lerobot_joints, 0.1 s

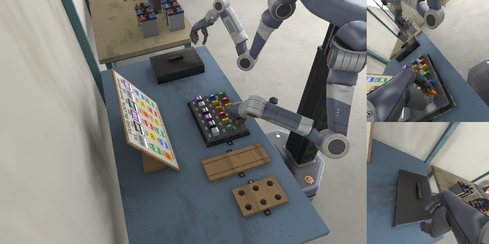R joints 19 27 29 117 -3 -105 -17, 383 -450 167, 0 1 -100, 83 -56 0, 30, tips 15 25 124, 21 69 125, 4 69 125, -12 70 122, -28 72 109. L joints 54 39 -80 104 69 -82 -49, 384 76 73, 0 -2 -100, -5 100 -2, 4, tips 15 -37 124, 24 -55 126, 6 -56 125, -10 -42 56, -22 -42 51. Torso joints 589. Base. Camera 785 795 993, -13 -65 -75, -95 29 -8
{"right_j1.pos": 18.8, "right_j2.pos": 26.8, "right_j3.pos": 29.1, "right_j4.pos": 117.3, "right_j5.pos": -3.4, "right_j6.pos": -105.0, "right_j7.pos": -17.0, "right_grip.pos": 31, "right_thumb_x.pos": 14.9, "right_thumb_y.pos": 24.5, "right_thumb_z.pos": 124.3, "right_index_x.pos": 21.0, "right_index_y.pos": 69.4, "right_index_z.pos": 125.3, "right_middle_x.pos": 4.1, "right_middle_y.pos": 69.5, "right_middle_z.pos": 125.2, "right_ring_x.pos": -12.4, "right_ring_y.pos": 70.1, "right_ring_z.pos": 121.7, "right_little_x.pos": -27.8, "right_little_y.pos": 72.1, "right_little_z.pos": 109.1, "left_j1.pos": 54.4, "left_j2.pos": 38.9, "left_j3.pos": -79.6, "left_j4.pos": 103.7, "left_j5.pos": 69.1, "left_j6.pos": -81.8, "left_j7.pos": -48.6, "left_grip.pos": 4, "left_thumb_x.pos": 14.9, "left_thumb_y.pos": -37.0, "left_thumb_z.pos": 124.0, "left_index_x.pos": 24.2, "left_index_y.pos": -55.1, "left_index_z.pos": 125.7, "left_middle_x.pos": 5.8, "left_middle_y.pos": -56.1, "left_middle_z.pos": 124.9, "left_ring_x.pos": -10.4, "left_ring_y.pos": -42.1, "left_ring_z.pos": 56.0, "left_little_x.pos": -22.0, "left_little_y.pos": -41.9, "left_little_z.pos": 50.5, "t1.pos": 589.2, "forward.pos": 0.0, "left.pos": 0.0, "turn_left.pos": 0.0}

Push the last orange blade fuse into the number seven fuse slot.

{"right_j1.pos": 18.8, "right_j2.pos": 26.8, "right_j3.pos": 29.1, "right_j4.pos": 117.3, "right_j5.pos": -3.4, "right_j6.pos": -105.0, "right_j7.pos": -17.0, "right_grip.pos": 32, "right_thumb_x.pos": 15.0, "right_thumb_y.pos": 24.2, "right_thumb_z.pos": 124.4, "right_index_x.pos": 20.9, "right_index_y.pos": 69.6, "right_index_z.pos": 125.6, "right_middle_x.pos": 4.1, "right_middle_y.pos": 69.9, "right_middle_z.pos": 125.3, "right_ring_x.pos": -12.5, "right_ring_y.pos": 70.1, "right_ring_z.pos": 121.8, "right_little_x.pos": -27.8, "right_little_y.pos": 72.0, "right_little_z.pos": 109.1, "left_j1.pos": 54.8, "left_j2.pos": 38.2, "left_j3.pos": -80.3, "left_j4.pos": 103.3, "left_j5.pos": 68.5, "left_j6.pos": -81.4, "left_j7.pos": -49.1, "left_grip.pos": 0, "left_thumb_x.pos": 17.9, "left_thumb_y.pos": -58.0, "left_thumb_z.pos": 115.8, "left_index_x.pos": 21.4, "left_index_y.pos": -43.4, "left_index_z.pos": 121.0, "left_middle_x.pos": 5.2, "left_middle_y.pos": -47.5, "left_middle_z.pos": 120.4, "left_ring_x.pos": -10.6, "left_ring_y.pos": -42.4, "left_ring_z.pos": 55.9, "left_little_x.pos": -21.6, "left_little_y.pos": -41.9, "left_little_z.pos": 50.4, "t1.pos": 589.2, "forward.pos": 0.0, "left.pos": 0.0, "turn_left.pos": 0.0}
